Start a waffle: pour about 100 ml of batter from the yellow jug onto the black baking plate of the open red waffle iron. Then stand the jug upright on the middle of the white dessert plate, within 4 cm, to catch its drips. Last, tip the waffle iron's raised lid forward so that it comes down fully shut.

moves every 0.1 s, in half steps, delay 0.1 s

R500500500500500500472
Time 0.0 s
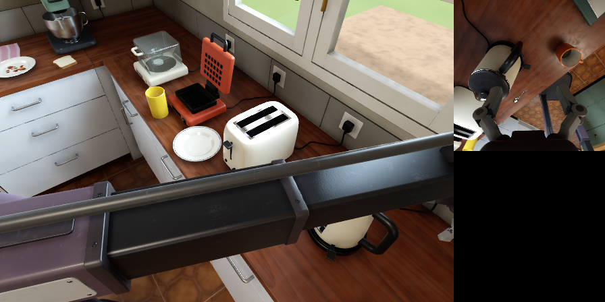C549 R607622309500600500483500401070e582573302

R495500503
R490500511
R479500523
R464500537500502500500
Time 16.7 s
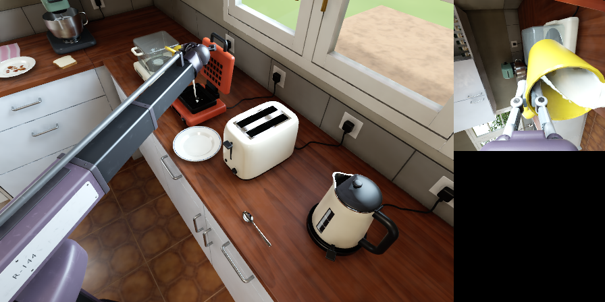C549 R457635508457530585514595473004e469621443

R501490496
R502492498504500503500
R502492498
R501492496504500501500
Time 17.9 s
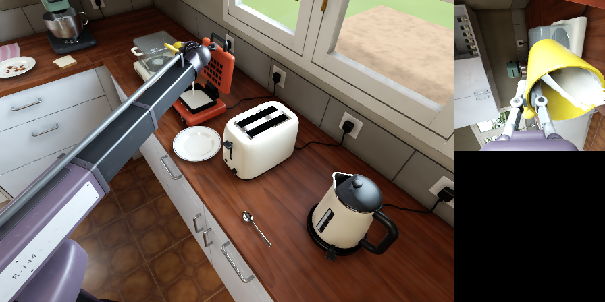C549 R457633507456525586512597478004e469620441

R500496500
hold
hold
hold
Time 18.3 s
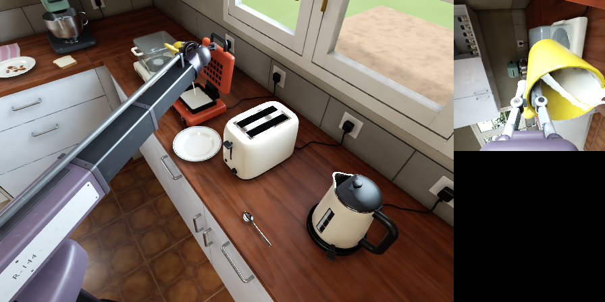C549 R457633507456525586512597478004e469621441

hold
hold
R500496498
hold
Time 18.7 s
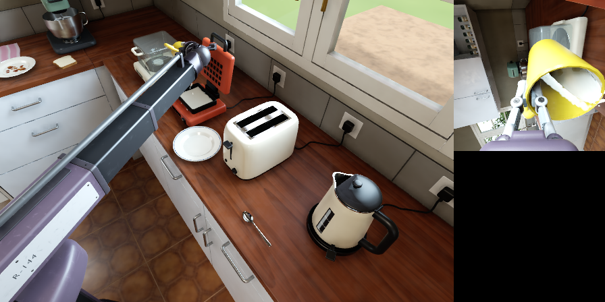C549 R457633507456525586512597478004e469621441

hold
R500502500498500500500
R500508502494500499500
R497516506490500497500
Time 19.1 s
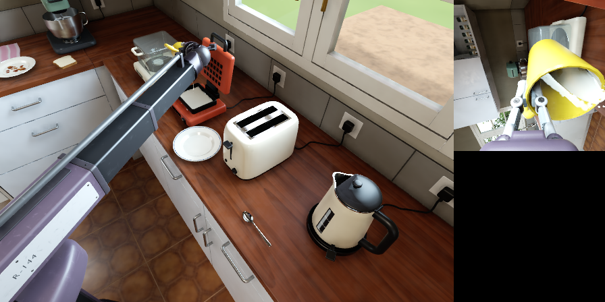C549 R457633507456526586512597477004e469621441

R493526507485500492500
R488536498479498489500
R482540483476498486500
R474536454477498489500
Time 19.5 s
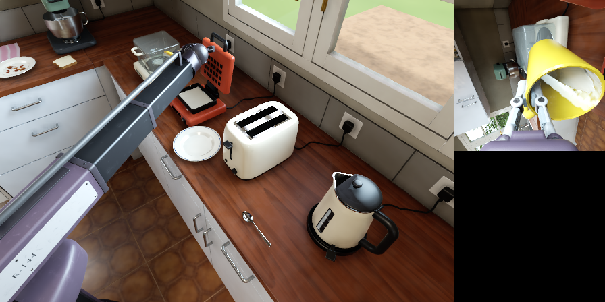C549 R455641507458541581519591464004e467621444

R466528426483498492500
R464526412485496492500
R466526412483496492500
R470528415481496489500
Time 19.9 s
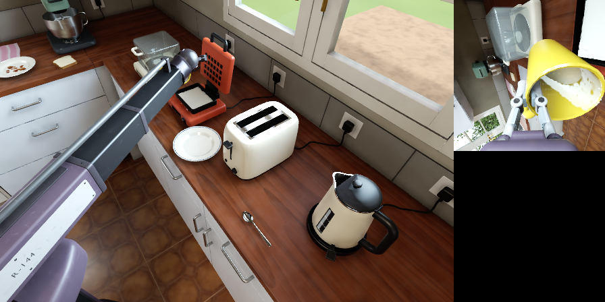C549 R448648491460555573527583451004e460620434

R472528413481496489500
R476530412479496489500
R484534413476496486500
R494536416474496484500
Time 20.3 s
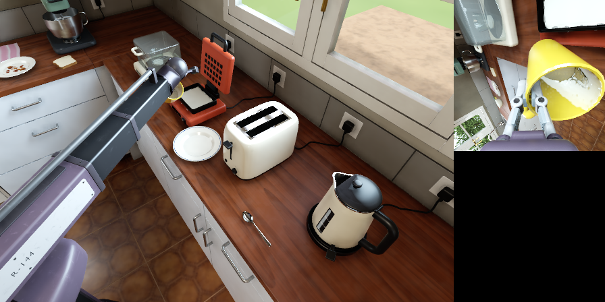C549 R442654472464570562535572440004e452620419

R501534419474498484500
R510532429472500484500
R519530438472500484500
R527526449472500484500
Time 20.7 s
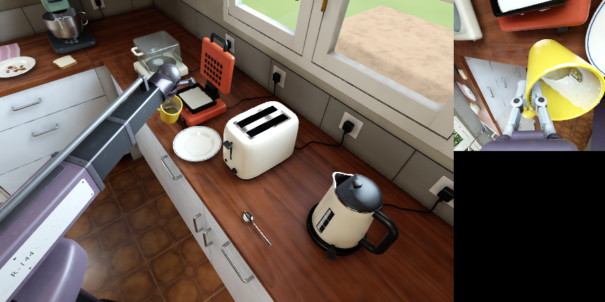C549 R443662455473585545544552427004e448620410

R534524456472502484500
R542520463470502482500
R547518468470502482500
R550514477472504484500
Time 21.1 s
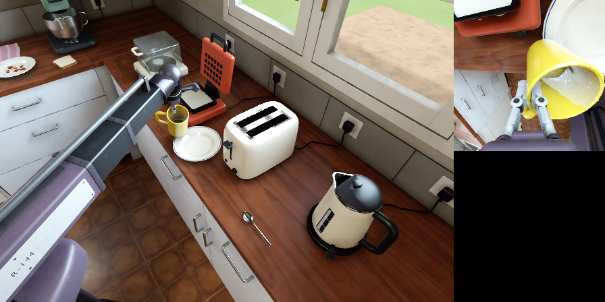C549 R451667446485596525548529418004e449620409

R553510483474504486500
R550506489476504486500
R545502494477504489500
R537500497481504489500
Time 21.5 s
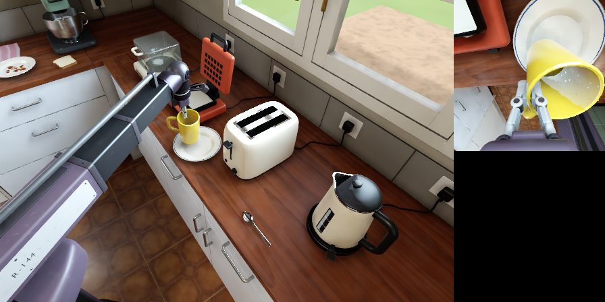C549 R461669442496600506548507412004e453620414

R528500500487504492500
R520500499491502495500
R512500500
R506500499496500499500
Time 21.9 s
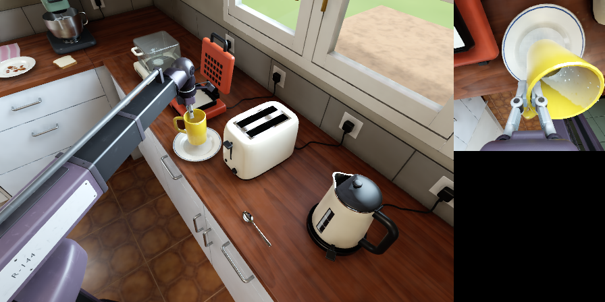C549 R467669442502600497546497411004e457620419

hold
hold
hold
R500500500
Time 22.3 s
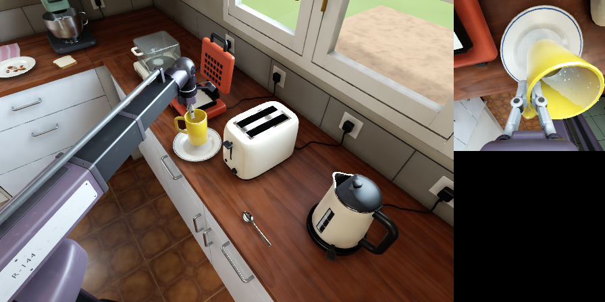C549 R467669442501600496546496411004e458620420

R500510500e498514502
R500526500e498530502
R500540500e498538500
R500542500e498542500
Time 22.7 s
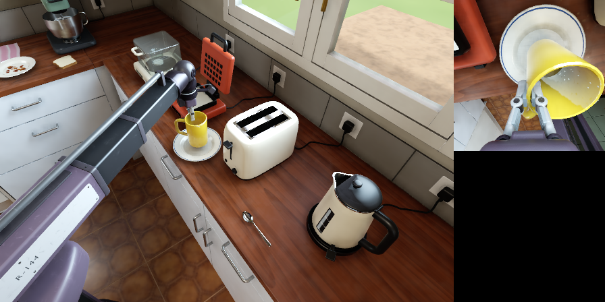C549 R467673442501600496546496411004e458623420

R500532500e498536500
R500516500e498518500
Re498506500
hold
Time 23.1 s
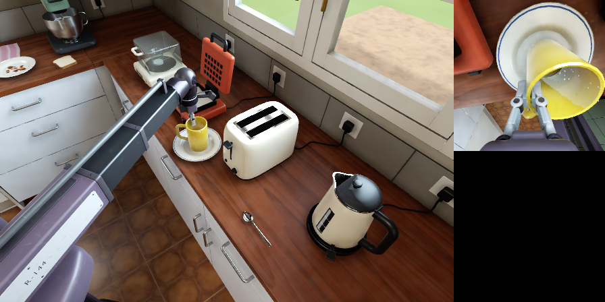C549 R467679442502600496546496411004e457630420

hold
hold
R500502498500500500524
hold
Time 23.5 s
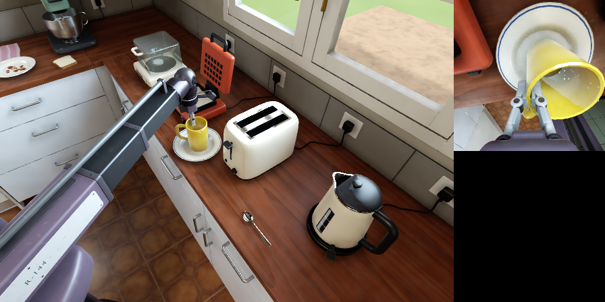C549 R467679442502600496546496411004e457630420

hold
hold
R500498500
hold
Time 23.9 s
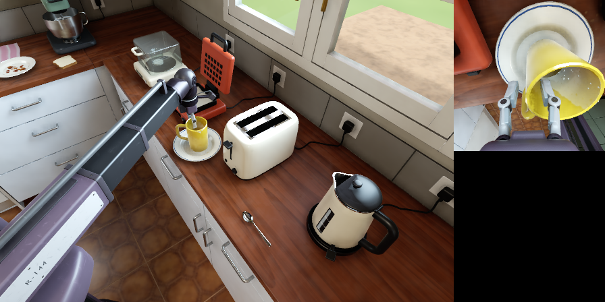C549 R467679442502600496546496411030e457630420

hold
hold
hold
R500490500e498492500
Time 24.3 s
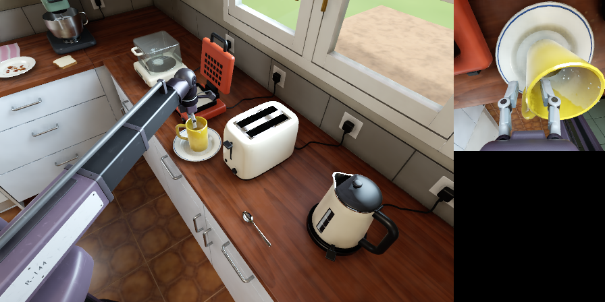C549 R467679442502600496546496411030e457630420

R500480500e498480500
R500468500e500470500
R502460500e500462500
R502450500e500458500
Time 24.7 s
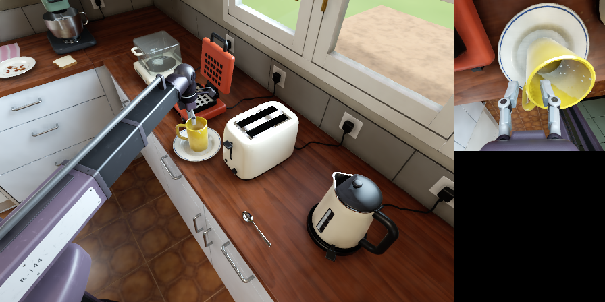C549 R467675442502600496546496411030e457626420

R500442498e498456500
R500442498e498458500
R500444500e498458500
R500442500e498458500
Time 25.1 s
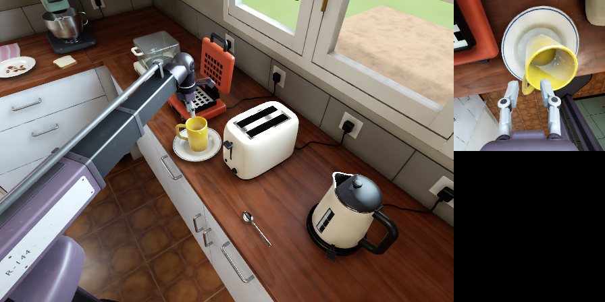C549 R467664442502600496546495411030e457616420

R500444500e498458500
R500444500e498456500
R500442500e498458500
R502444500e500458500
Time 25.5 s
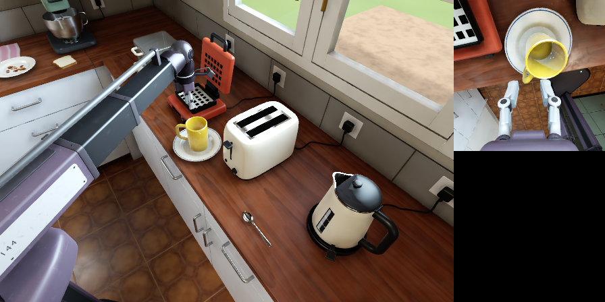C549 R467654442502600496546495411030e457606420

R502442500e500458500
R500444500e498456500
R500444500e498458500
R500444500e498456500
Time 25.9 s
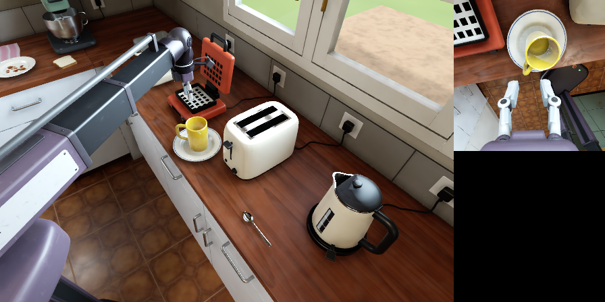C549 R467644442502600496546495411030e457596420

R500444500e498456500
R500444498e498458500
R500448498e498456498
R502458500e500458498
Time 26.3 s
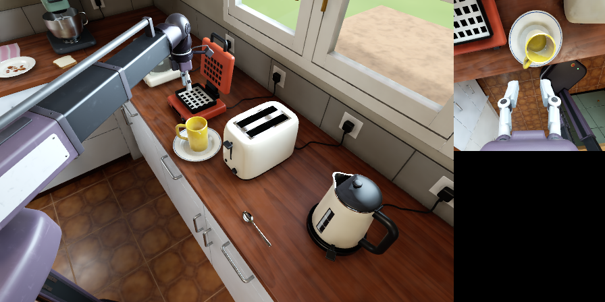C549 R467635442502600496546495411030e457586420

R502472500e500474500
hold
R500500500
hold
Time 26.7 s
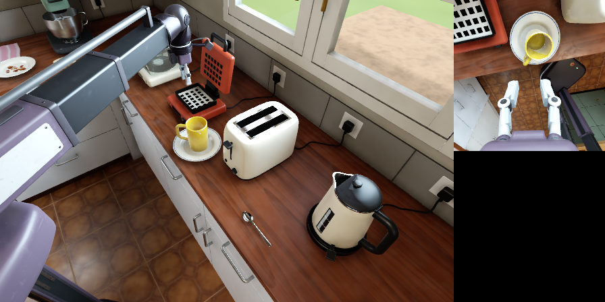C549 R467629442502600496546496411030e457580420

hold
R507500509500500498470
R515500520503500496500
R529500540505500497500
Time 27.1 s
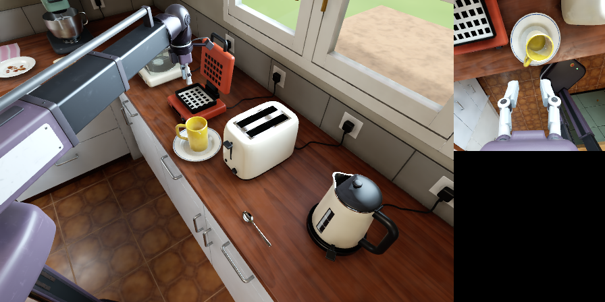C549 R468629443503600496546496411029e458580421

R542500557505500495500
R554500572505500495500
R561498581507500493500
R563498586507500493500
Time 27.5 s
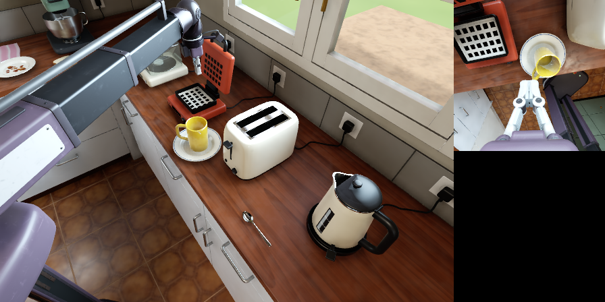C549 R478629457506600500546497411000e464580431

R563498584507500493500
R565498582507500493500
R565498580505500495500
R564500576505500495500
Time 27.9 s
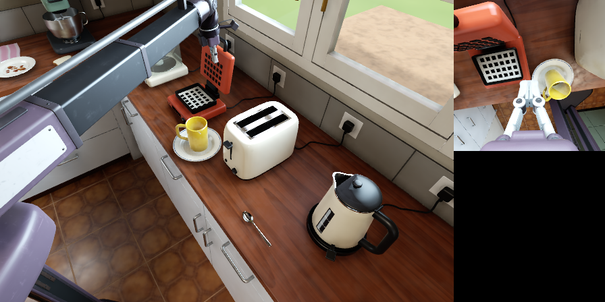C549 R493629476511599505546499411000e476580447

R561500571505500495500
R556498562
R552498558
R544498557
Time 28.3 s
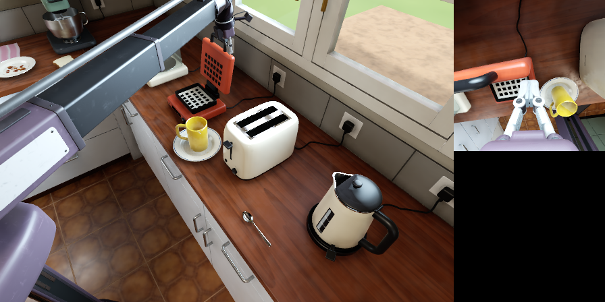C549 R506628491514599507545500411000e487580462

R534500557
R518500557
R504500555
R491500551
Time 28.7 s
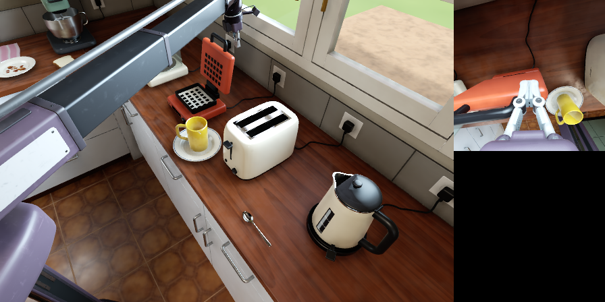C549 R512628504514599507546500411000e495580475

R479500548
R468500540
R461500531
R460500514
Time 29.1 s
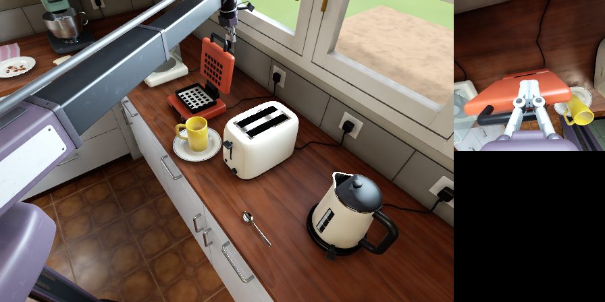C549 R507628514514599507546500411000e491580486

R456500500
R457500488
R458500480
R459500476
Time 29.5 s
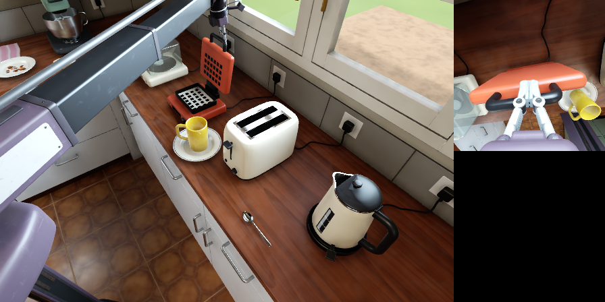C549 R497628513514599507546500411000e483580486

R457500474
R453500473
R452500471
R452500467
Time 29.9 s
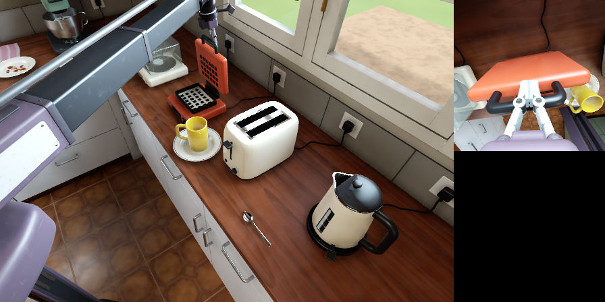C549 R487628507514599507546500411000e474580480

R452500465
R449500462
R445500462
R443500460
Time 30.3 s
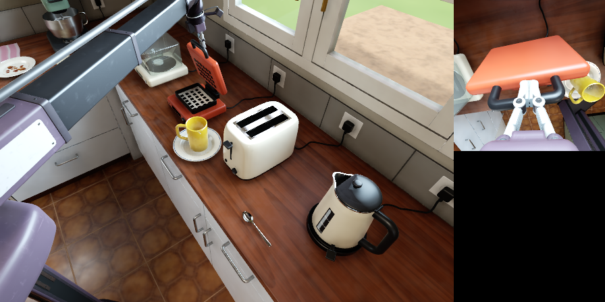C549 R476628499514599507546500411000e463580472

R439500457
R436500455
R434500452500500500540
R428500449500500500540
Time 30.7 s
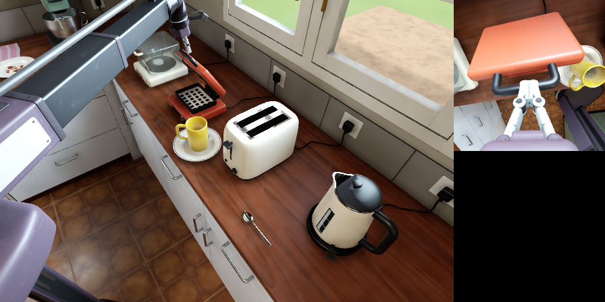C549 R462628490514599507546500411000e451580463

R424500449500500502540
R424500449500500502540
R428500449500500500540
R440500455500500500540
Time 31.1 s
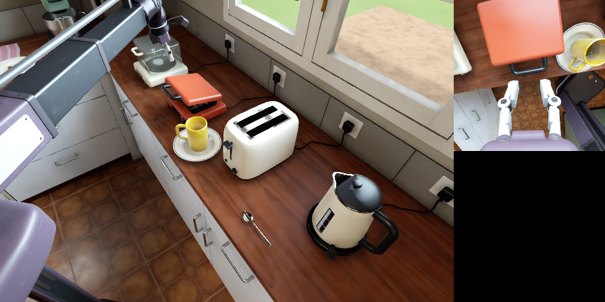C549 R445628478514599507546500411037e436580451

R450500465
R467500477
R482500487
R491500495
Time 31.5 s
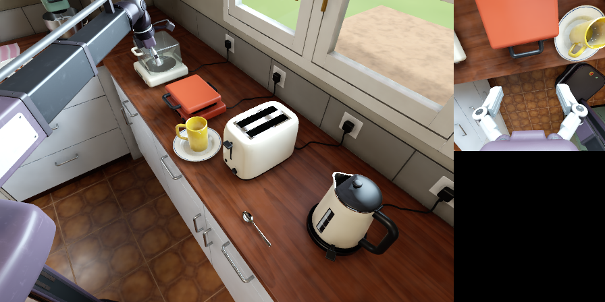C549 R436628471514599508546500411070e425580443

hold
hold
hold
hold
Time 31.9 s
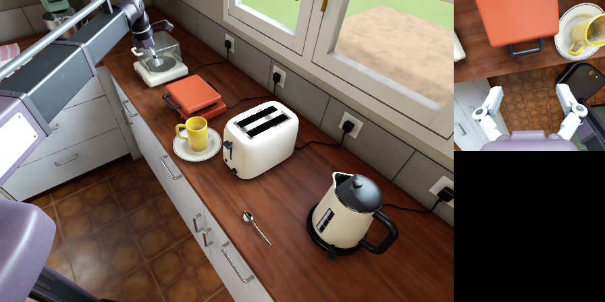C549 R435628471514599507546500411070e424580442

hold
R502500500
hold
hold
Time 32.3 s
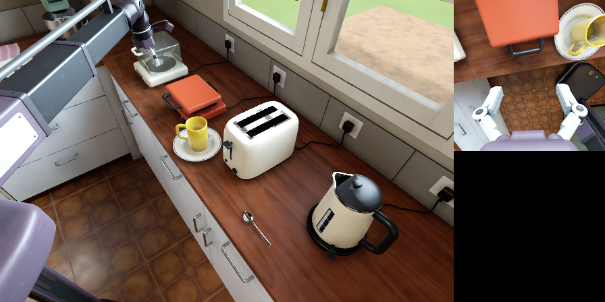C549 R435628471514599507546500411070e425580442

hold
hold
hold
hold
